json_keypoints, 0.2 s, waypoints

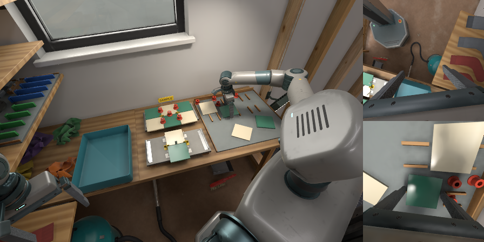R 568 -498 34, -10 -18 -98, 83 -56 2, 118. L 435 478 316, 0 0 -100, 0 100 0, 128. Base. Camera 88 289 817, 56 -43 -70, -65 -75 -6
{"right": {"points": [579.8, -476.8, 151.7, 511.0, -459.7, 32.7, 625.7, -537.0, 35.7]}, "left": {"points": [435.1, 478.0, 435.5, 435.0, 552.1, 315.6, 434.7, 404.1, 315.4]}, "base": [0.0, 0.0, 0.000]}

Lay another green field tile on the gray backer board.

{"right": {"points": [579.4, -477.3, 151.1, 511.1, -459.9, 31.9, 625.8, -537.2, 35.1]}, "left": {"points": [435.1, 478.4, 435.4, 435.0, 552.4, 315.4, 434.6, 404.4, 315.4]}}
